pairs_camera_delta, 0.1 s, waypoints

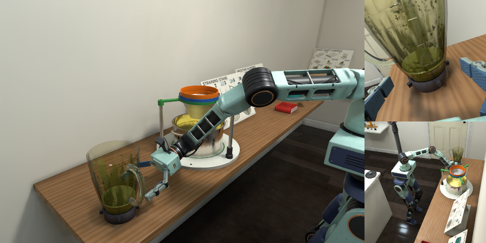R -165 222 825, -69 52 -50, -68 -26 68, 138. Base. Camera 564, 0 -93 -37

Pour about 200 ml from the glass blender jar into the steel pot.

position x=-17 y=+14 z=-12 rotation rx=+0.3 ry=+0.3 rz=-0.1 | base forward=+0 left=+0 turn_left=+0.0
